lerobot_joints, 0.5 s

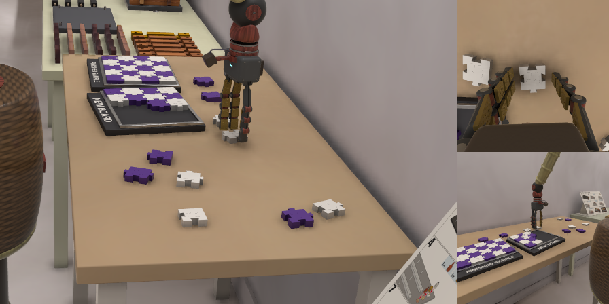R joints 0 27 34 82 0 37 -6, 636 0 30, 0 0 -100, 10 -99 0, 66. Torso joints 272. Base. Camera 59 -1533 659, 32 86 -39, 95 -31 9
{"j1.pos": 0.1, "j2.pos": 27.2, "j3.pos": 33.7, "j4.pos": 81.9, "j5.pos": 0.1, "j6.pos": 37.1, "j7.pos": -6.2, "grip.pos": 50, "t1.pos": 272.5, "forward.pos": 0.0, "left.pos": 0.0, "turn_left.pos": 0.0}

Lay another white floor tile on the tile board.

{"j1.pos": 0.0, "j2.pos": 27.3, "j3.pos": 33.7, "j4.pos": 81.8, "j5.pos": 0.0, "j6.pos": 37.1, "j7.pos": -6.5, "grip.pos": 31, "t1.pos": 272.5, "forward.pos": 0.0, "left.pos": -0.1, "turn_left.pos": 0.0}
